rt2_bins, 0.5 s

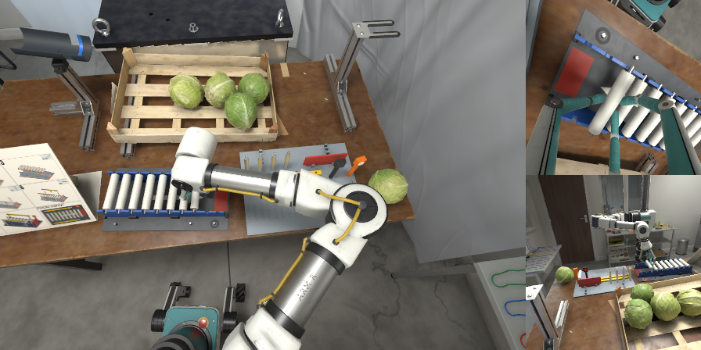R 521 -50 76, -1 24 -97, -4 97 24, 25, tips 0 -22 199, 13 11 198, -13 11 198. Base. Camera 227 -263 868, 41 -2 -91, 3 -100 3

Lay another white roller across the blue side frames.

0 128 128 114 128 128 128 241 128 128 128 128 128 128 128 128 128 128 128 128
